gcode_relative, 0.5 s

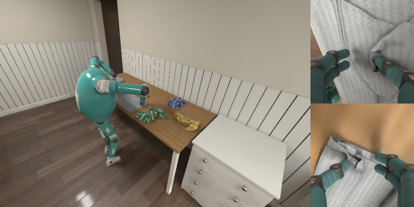R 437 -118 833, -1 -1 -100, -76 -65 1, 43, tips 0 -31 145, 12 30 147, -12 30 147. L 217 359 838, -20 -5 -98, 98 -1 -20, 43, tips 0 30 145, 12 -30 147, -12 -30 147. Base. Camera -194 -1309 1666, 48 70 -52, 84 -54 5

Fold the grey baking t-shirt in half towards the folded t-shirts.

T1 G91 G1 X-7.4 Y-5.4 Z10.8 A0.0 B0.0 C0.0 S43.6
T2 G91 G1 X-6.6 Y-2.2 Z13.6 A0.0 B0.0 C0.0 S43.7
